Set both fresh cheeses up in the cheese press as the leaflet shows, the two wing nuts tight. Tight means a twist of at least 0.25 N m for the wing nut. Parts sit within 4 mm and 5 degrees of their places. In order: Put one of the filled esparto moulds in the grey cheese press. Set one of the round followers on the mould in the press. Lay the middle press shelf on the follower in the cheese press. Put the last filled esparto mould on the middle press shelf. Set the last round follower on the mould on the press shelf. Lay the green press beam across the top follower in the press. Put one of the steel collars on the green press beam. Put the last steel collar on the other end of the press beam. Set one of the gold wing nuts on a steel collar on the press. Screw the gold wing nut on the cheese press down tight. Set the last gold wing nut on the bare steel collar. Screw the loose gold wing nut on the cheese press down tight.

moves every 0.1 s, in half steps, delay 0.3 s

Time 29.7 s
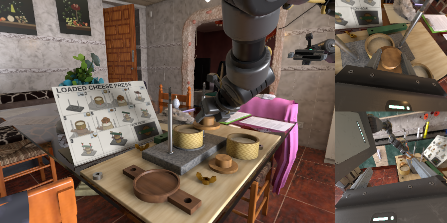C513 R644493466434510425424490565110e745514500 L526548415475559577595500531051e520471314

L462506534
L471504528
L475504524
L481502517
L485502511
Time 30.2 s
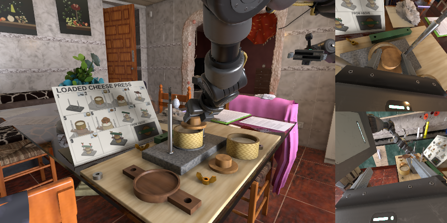C513 R644493466435510425424490565110e745514500 L516550424475559577595500531051e516471322

L493506505
L499510503e499506507
L502518499e500510509
L500522500e498510512
L500524500e496508515
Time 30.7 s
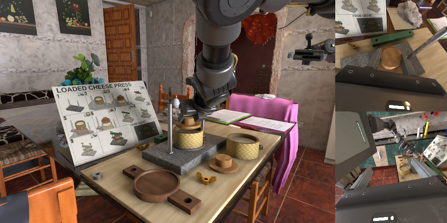C513 R644493466434510425424490565110e745514500 L513552426475559577595500531051e515472325

L500524500e497512514
L502520499e497512512
L501516497
hold
hold
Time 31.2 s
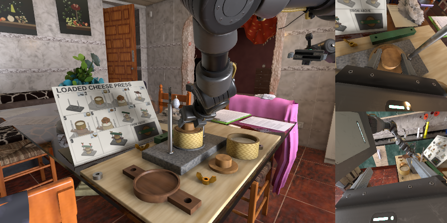C513 R644493466435510425424490565110e745514500 L513558426475559577595500531051e514474328

L500502500
hold
hold
L500502500500500500511
hold
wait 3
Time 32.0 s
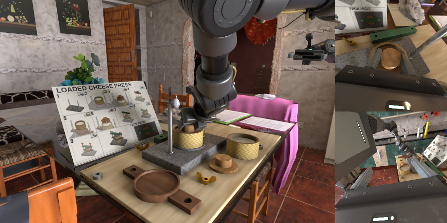C513 R644493466435510425424490565110e745514500 L513558426474559577595500532051e514475328

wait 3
L505486482
L510472463500498500524
L511460445499486498500
L512458436498472494500
L507456431496464495500
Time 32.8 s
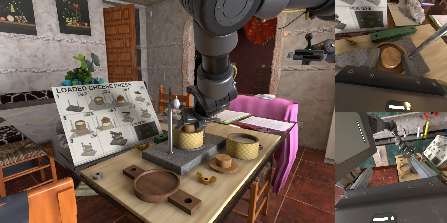C513 R644493466435510425424490565110e745514500 L514556423474559577595500532062e515473324

L501456428496462495500
L494460426496462495500
L488462422498460494500
L481466421496460495500e538474442
L472472421496462495500e543470442
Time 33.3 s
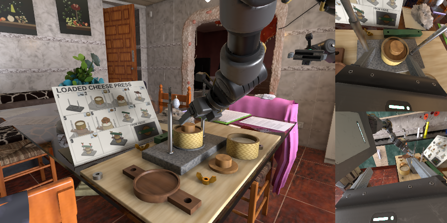C513 R644493466435510425424490565110e745514500 L516546406457562565582498557086e522467310

L460480423496462495500
L452488425495462493500
L443498429495460493500
L438508433495460493500
L441524438496460495500
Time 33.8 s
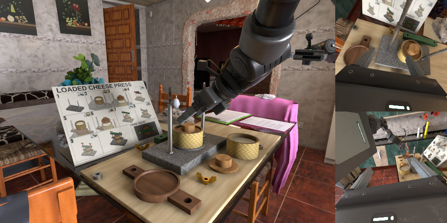C513 R644493466435510425424490565110e745514500 L509539387441567546559496581086e532458299

L447538442496462495500
L456554449496462495500
L464566457495462493500
L476576469495460493500
L484578479496462495500
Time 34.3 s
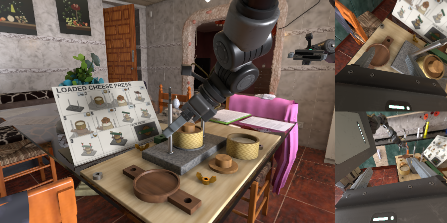C513 R644493466435510425424490565110e745514500 L495546371433571523529497596086e529453303

L492572486496466495500
L497560488496472495500
L499536494497484497500
hold
hold
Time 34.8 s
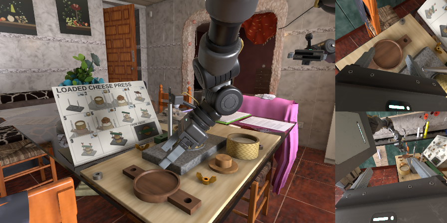C513 R644493466434510425424490565110e745514500 L491563366433574500500499600086e518467318

hold
hold
L493518499
L487532499500498500500
L483542496
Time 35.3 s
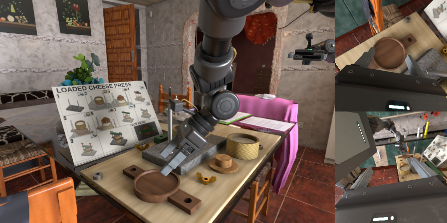C513 R644493466435510425424490565110e745514500 L491565366433574498497500600086e517469320

L482540499
L485536500
L487530501
L489522500
L491516500
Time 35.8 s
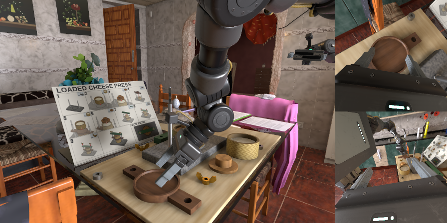C513 R644493466434510425424490565110e745514500 L487574365433574497496500600086e516473322

L496510500
L500504500500500500518
L500502500
L497502499
hold
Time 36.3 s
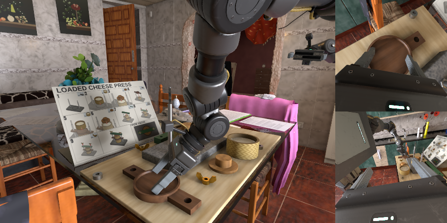C513 R644493466435510425424490565110e745514500 L486577365433574497496500600086e516474323

hold
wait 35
L499494498
L499482498
L498466501
L501456502
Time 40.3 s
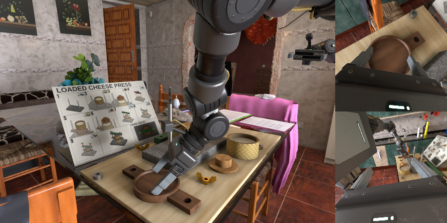C513 R644493466435510425424490565110e745514500 L486577365433574497496500600096e516474323

L501444502
L500436500
L498424501
L500416500501502502500
L501408502501512502500e524454455
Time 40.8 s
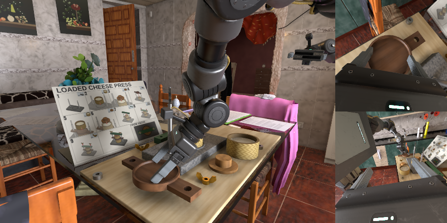C513 R644493466435510425424490565110e745514500 L485566365433575497496500600096e518468319

L500406504500524500500e538444436
L501402506500534500500e555440420
L502402506500538500500
L503404507501540502500
L505404511501540502500
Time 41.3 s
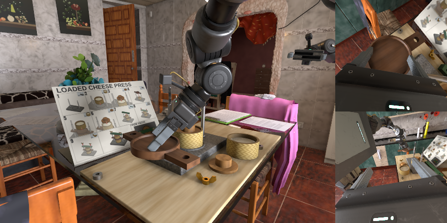C513 R644493466435510425424490565110e745514500 L485544366434575507510500599096e525456307

L507402517500540500500
L511402521500540500500e556474452
L518406527500540500500e547478462
L525410533501540502500
L533416542500540500500
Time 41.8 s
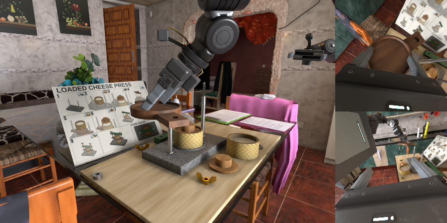C513 R644493466435510425424490565110e745514500 L487521369440575528543500590096e541446292

L540424552500540500500
L549438562500540500500
L554450570502540499500
L560464574502540499500
L563472575502538499500
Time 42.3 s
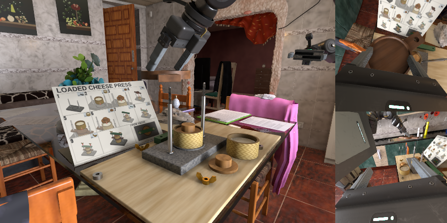C513 R644493466435510425424490565110e745514500 L495501380453575547570501571096e546441289

L565484579500540500500
L566492578500540500500
L566504578500540500500
L565516574502540499500
L560532568502538499500
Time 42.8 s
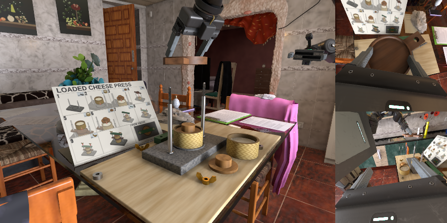C513 R644493466435510425424490565110e745514500 L510495399471575560590500543096e538442296

L553544558502536499500
L539552540500532500500
L522550521500526500500
L509532507500516500500
L504512500
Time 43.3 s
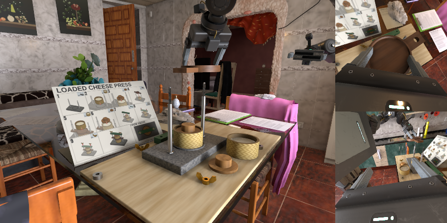C513 R644493466435510425424490565110e745514500 L524504415492575566599500513096e526450307

hold
hold
hold
hold
hold
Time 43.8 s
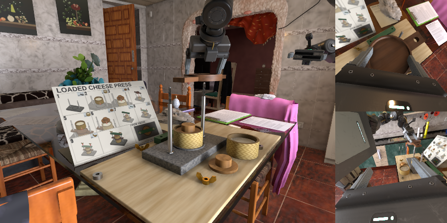C513 R644493466435510425424490565110e745514500 L525508416496575566600500506096e525451308

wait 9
L488502512
L477504523
L468504531502498499500
L466504532
L469504529
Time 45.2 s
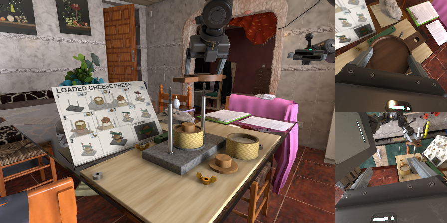C513 R644493466435510425424490565110e745514500 L524508417496575566600500506096e524453310

L475502524
L482500519
L488502512
L493506505
L497510503
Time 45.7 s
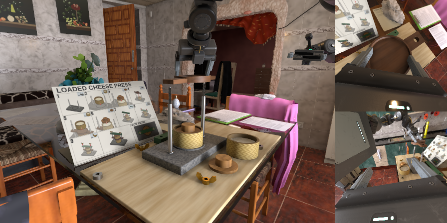C513 R644493466435510425424490565110e745514500 L516510424496574567600499506096e519458316

L500514500501500502500
L502520499
L502526499
L502532499
L499538498
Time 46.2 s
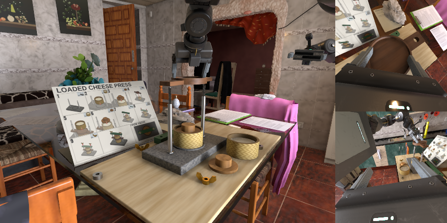C513 R644493466435510425424490565110e745514500 L514512425496574567600500507096e519459317

L499542498
L500544500
L502542499
L502532499
L502524499
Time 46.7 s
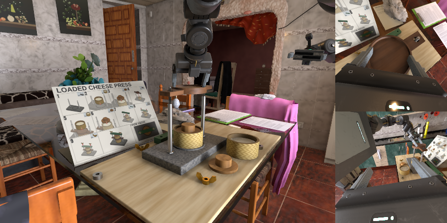C513 R644493466435510425424490565110e745514500 L514522425495574567600500506096e519460317

L502512499
hold
hold
hold
hold
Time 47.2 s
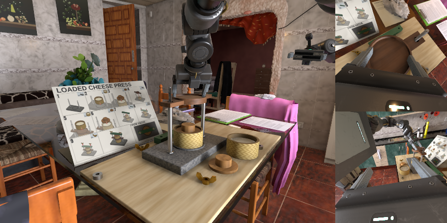C513 R644493466435510425424490565110e745514500 L515528425495574567600500507096e518461318

L500510500
L500524500
L500538500
L499546498
L501552497
L502552499
L502550499
